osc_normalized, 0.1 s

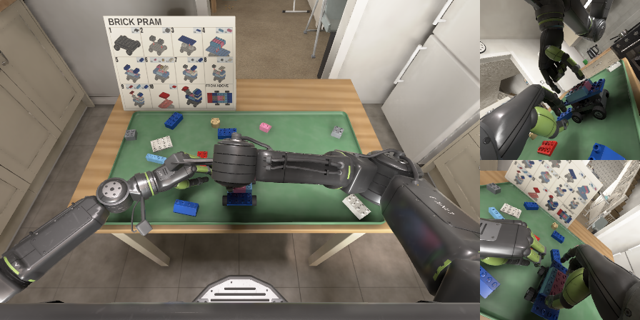R 395 25 111, 1 0 -100, 100 0 1, 52, tips 15 1 124, 15 92 125, 7 44 74, -10 40 66, -21 38 59. L 410 89 64, 35 -60 -72, -36 62 -69, 12, tips 15 -33 124, 23 -60 125, 6 -60 125, -10 -40 66, -22 -39 59. Base. Head 0 55. Camera 95 1 593, 57 0 -82, 0 -100 0

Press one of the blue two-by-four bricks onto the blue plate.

[0.005, -0.021, 0.030, -0.001, 0.001, 0.080, 0.32, 0.000, 0.023, 0.000, 0.000, -0.023, 0.000, 0.000, 0.000, 0.000, 0.000, 0.000, 0.000, 0.000, 0.000, 0.000, 0.041, -0.010, 0.028, 0.047, 0.022, -0.014, -0.03, 0.000, 0.072, 0.000, 0.000, -0.073, 0.000, 0.000, -0.060, 0.003, 0.000, 0.000, 0.000, 0.000, 0.000, 0.000, 0.000, 0.000, 0.000, 0.000, 0.000]
